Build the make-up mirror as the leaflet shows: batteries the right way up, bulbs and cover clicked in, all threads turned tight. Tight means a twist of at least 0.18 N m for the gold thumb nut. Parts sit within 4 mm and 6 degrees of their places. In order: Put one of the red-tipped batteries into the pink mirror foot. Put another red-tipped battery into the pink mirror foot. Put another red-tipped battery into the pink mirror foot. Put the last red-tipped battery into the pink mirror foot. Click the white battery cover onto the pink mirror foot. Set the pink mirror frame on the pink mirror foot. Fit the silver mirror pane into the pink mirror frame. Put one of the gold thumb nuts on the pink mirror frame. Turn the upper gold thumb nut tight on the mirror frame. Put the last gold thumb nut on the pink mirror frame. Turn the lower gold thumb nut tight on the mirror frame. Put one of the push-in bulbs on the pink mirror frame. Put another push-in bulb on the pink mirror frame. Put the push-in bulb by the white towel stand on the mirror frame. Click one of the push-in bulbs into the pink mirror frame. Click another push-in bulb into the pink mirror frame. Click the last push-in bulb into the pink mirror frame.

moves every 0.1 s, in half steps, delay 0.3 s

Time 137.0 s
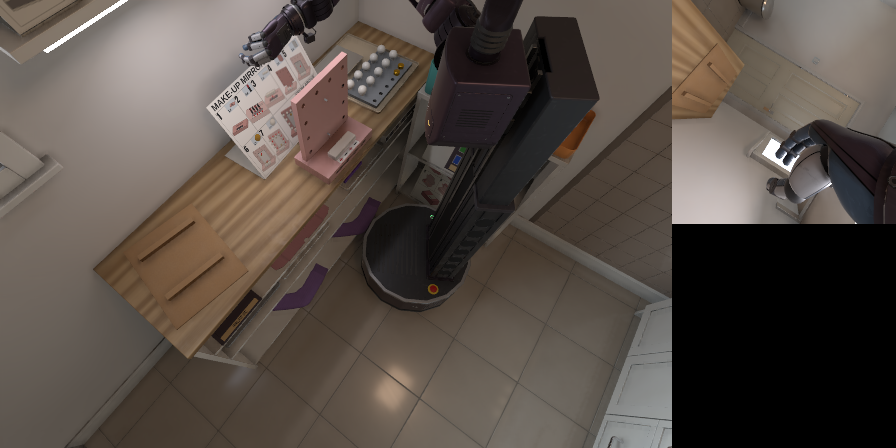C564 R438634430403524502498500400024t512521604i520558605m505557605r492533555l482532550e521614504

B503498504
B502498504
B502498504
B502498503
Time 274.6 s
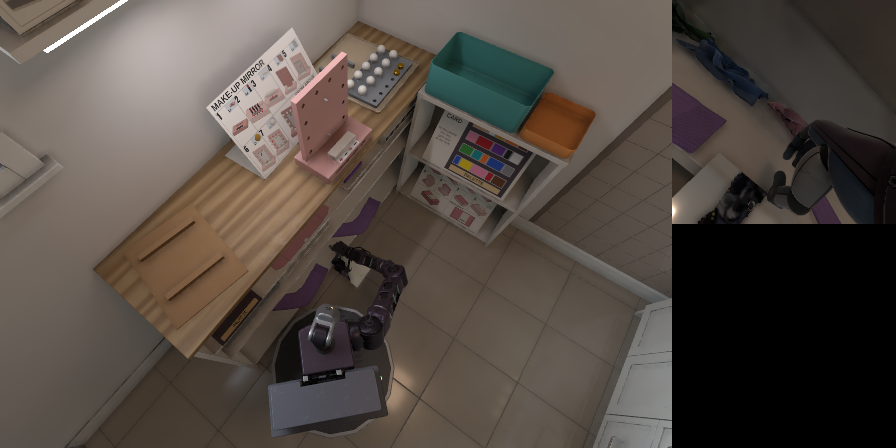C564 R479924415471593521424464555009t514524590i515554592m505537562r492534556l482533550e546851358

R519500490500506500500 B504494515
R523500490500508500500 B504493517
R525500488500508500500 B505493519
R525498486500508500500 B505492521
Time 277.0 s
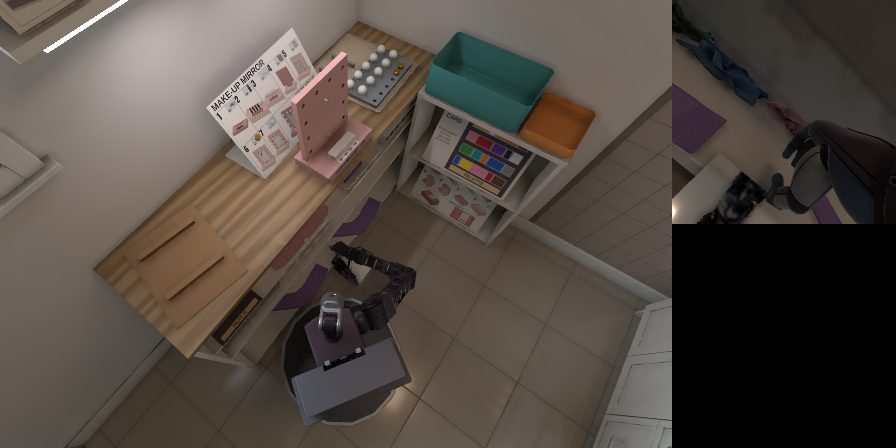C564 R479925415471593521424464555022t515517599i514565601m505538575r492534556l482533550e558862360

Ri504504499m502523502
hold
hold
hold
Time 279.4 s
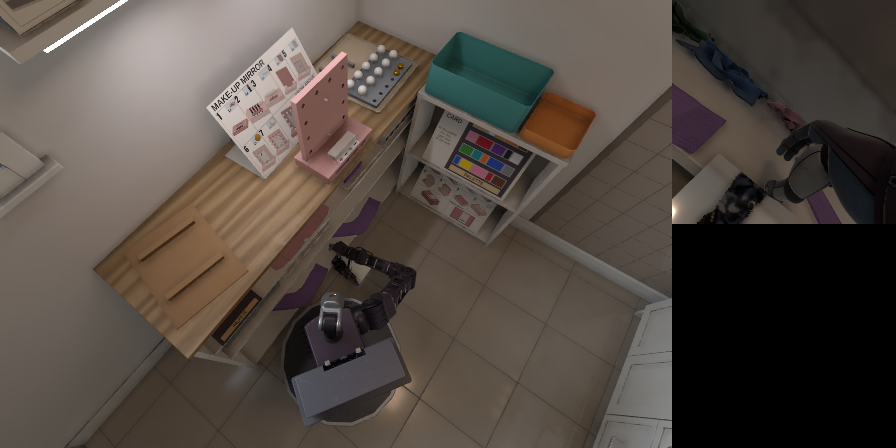C564 R479924415471593521424464555026t513521605i520559606m506560606r492534556l482533550e558862360

Rt500506499i500495499m500495499r500500499l500500499
Rt501507498i500495499m500495499r500500498l500500498
Rt500496501i500502501m500501501r500500501l500500501
Rt500499501i500501501m500500501r500500501l500500501
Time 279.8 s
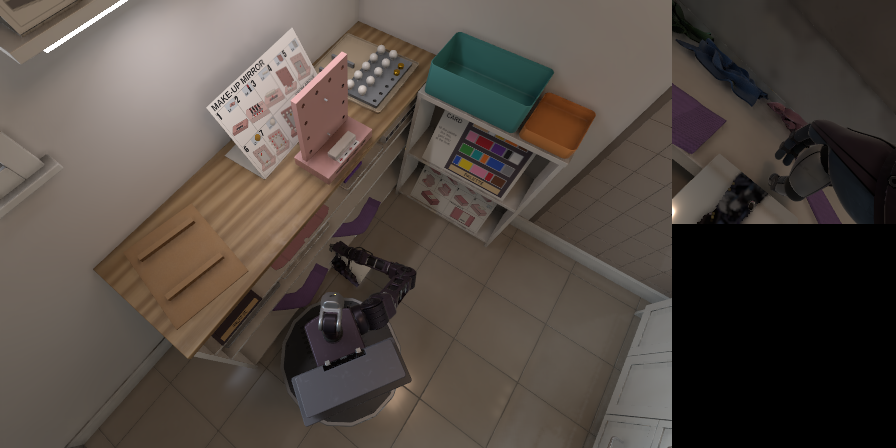C564 R479924415471593521424464555017t513526604i520555605m505556604r491534555l482533549e558862360

Rt499496501i500502501m500502501l500500502
Rt500498500m500500501
hold
Rt500499501
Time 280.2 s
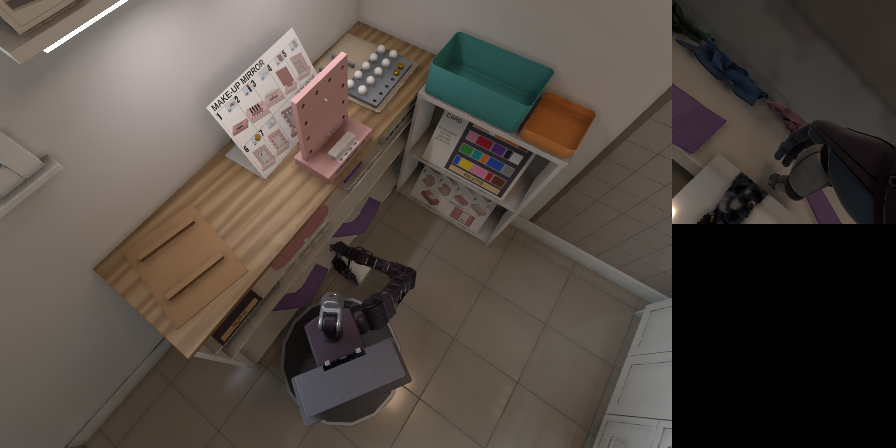C564 R479924415471593521424464555016t513526604i520555605m505555605r492534555l482533550e558862360

hold
hold
hold
hold
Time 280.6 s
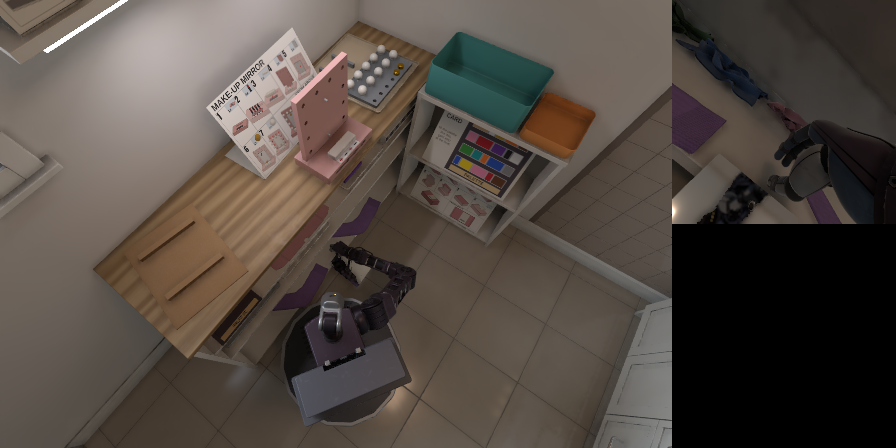C564 R479924415471593521424464555019t513524605i520555605m505555606r492534555l482533550e558862360

hold
hold
hold
R500500500
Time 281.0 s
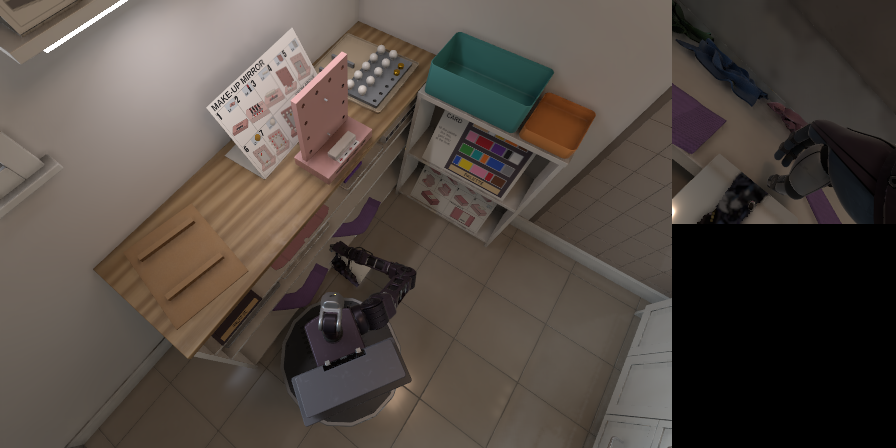C564 R479924415471593521424464555018t513524605i520555605m505555606r492534555l482533550e558862360

R502504498497500494500
R504506496493500489500
R504506496491500487500
R504508496489500485500
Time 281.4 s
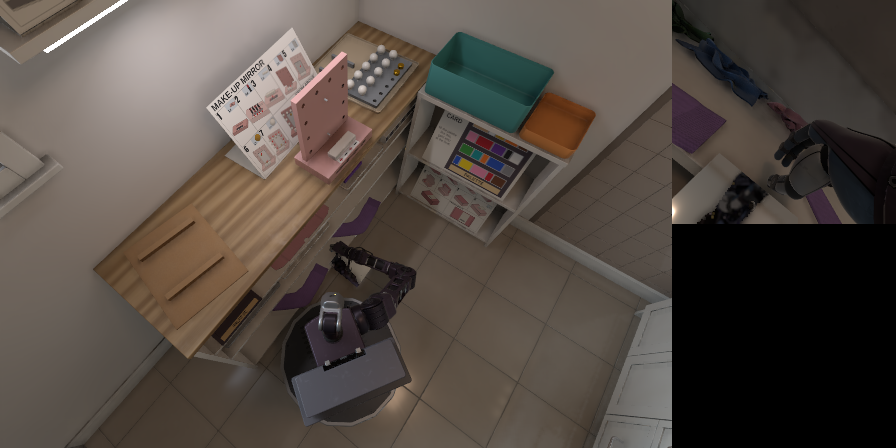C564 R479925415473594520424466555018t513524605i520555605m505555606r492534555l482533550e558861360

R504506496491500485500
R506506497491500487500
R504508496491500487500
R504508496491502487500
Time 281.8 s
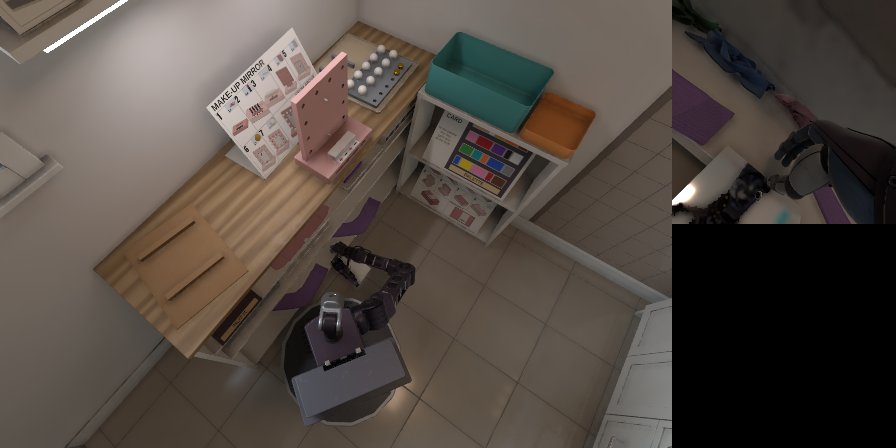C564 R480927414482598513421478557018t513524605i520555605m505555606r492534555l482533550e557858364

R504506496491500487500
R504504496491500489500
hold
R500500498
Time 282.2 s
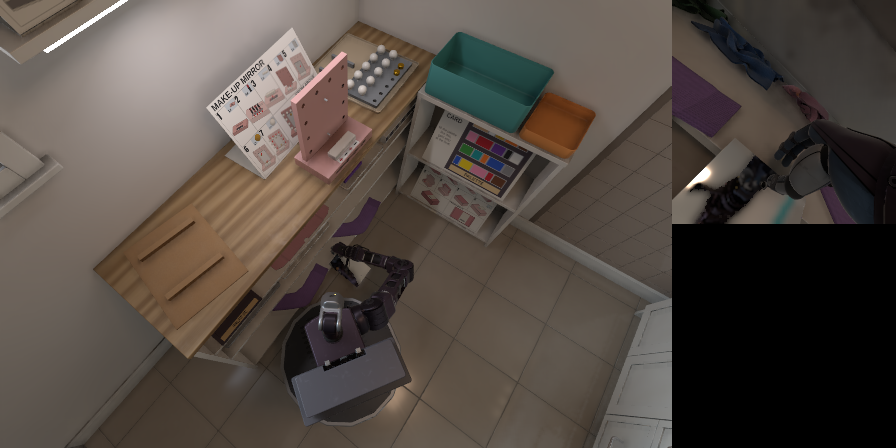C564 R482929413491599507420489558018t513524605i520555605m505555606r492534555l482533550e555856367

R500500498500500498500
hold
hold
R498508502
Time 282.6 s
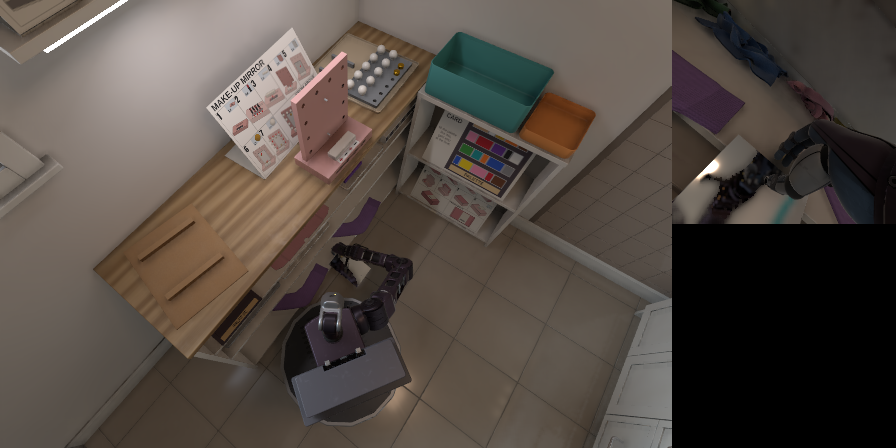C564 R482929413494600504420493559018t513524605i520555605m505555606r492534555l482533550e555856367

R496514504
R496514504
R498510504502500500500
R498508502
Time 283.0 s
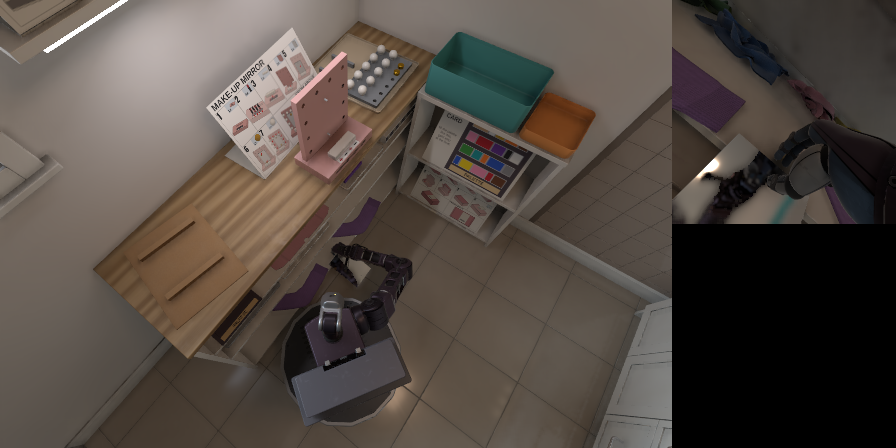C564 R482931413494600504420493559018t513524605i520555605m505555606r492534555l482533550e553856368

R498510500
Rm500500499
R500510500t500502499
hold
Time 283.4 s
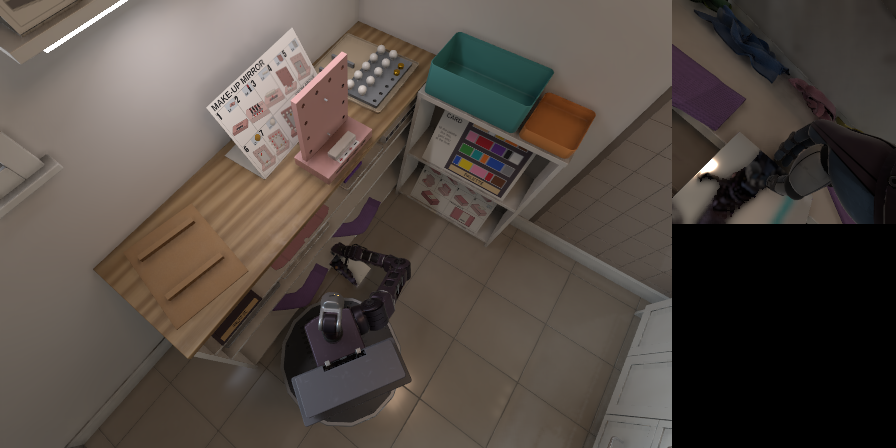C564 R481932414494600505420492559020t513523605i520555605m505555606r492534555l482533550e552857368

Rt499503499
hold
hold
R500506498500500500500t499504500
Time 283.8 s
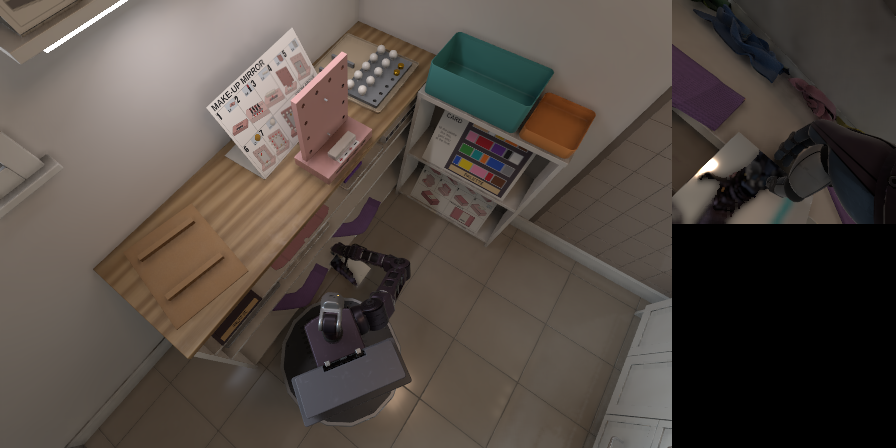C564 R481932414495600505420493559020t513522604i520555605m505555605r492534555l482533550e552857368

R500504500498500498500
R498502502496500496500
R494500503497500494500t499504499
R492498505495500492500
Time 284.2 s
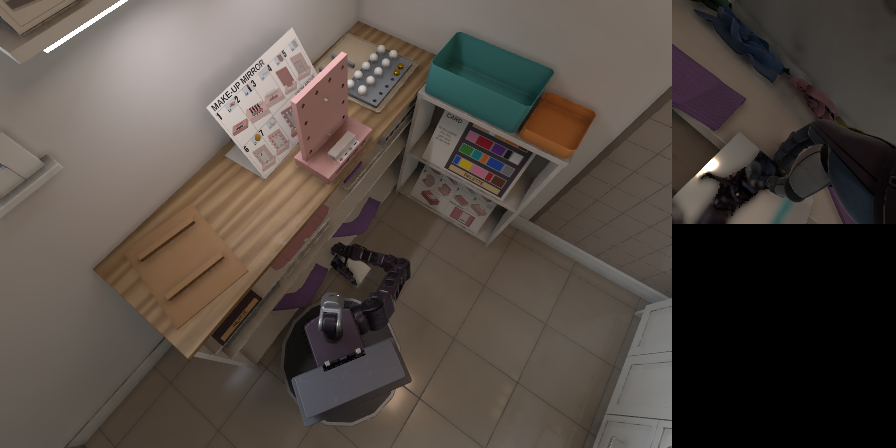C564 R481932414495600504419494559020t513523605i520555605m505555605r492534555l482533550e552857368

R487498507491500487500t499505499
R487496509489500485500
R487496509489500483500
R487498509487500483500t501502499
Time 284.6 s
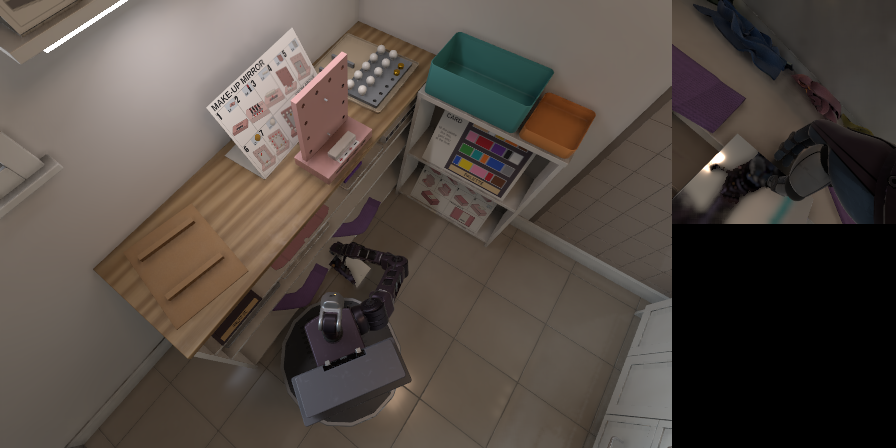C564 R480932415502600499419502559018t512524604i520555605m505555605r492534555l482533550e548856371

R487496509487500483500
R487496509489500483500t501501500
R487496507489500483500t501499501
R489496507489500483500t501498501
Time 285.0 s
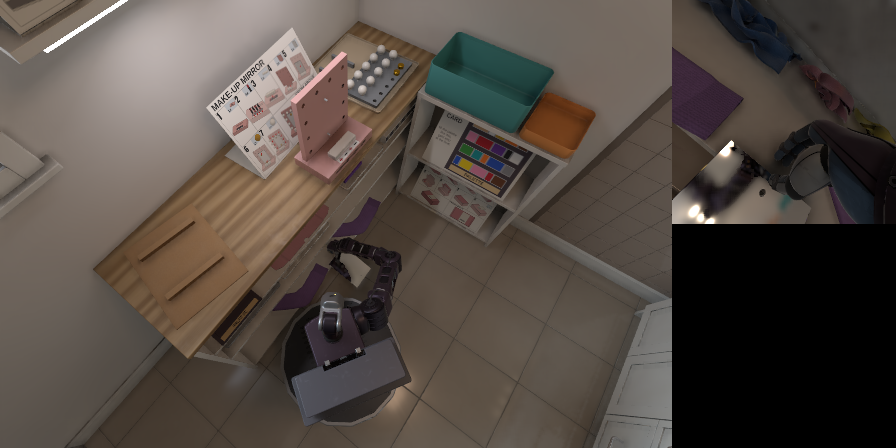C564 R478931416514598490421517558016t512526604i520555605m505555605r492534555l482533550e541854376

R489496509489500485500
R491498507489500487500t500498500
R492496505493500489500
R494496502497500492500
